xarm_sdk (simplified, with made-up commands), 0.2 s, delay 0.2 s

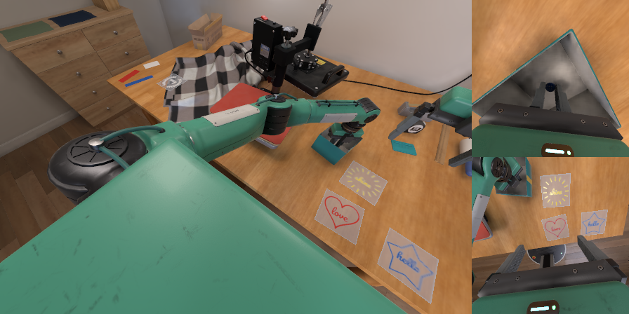R 548 -159 338, 0 0 -100, 0 -100 0, 110. L 746 -35 32, 0 0 -100, 52 -86 0, 21. Camera 111 42 632, 42 34 -84, 63 -78 0
right.set_servo_cartesian([548.3, -158.5, 338.1, 180.0, 0.1, 0.0])
right.set_gripper_position(850)
left.set_servo_cartesian([746.3, -35.4, 32.2, 180.0, 0.0, 31.2])
left.set_gripper_position(159)

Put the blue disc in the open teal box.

right.set_servo_cartesian([548.1, -158.6, 338.3, 179.9, 0.1, 0.0])
left.set_servo_cartesian([746.2, -35.7, 17.3, 180.1, 0.0, 31.2])
left.set_gripper_position(132)
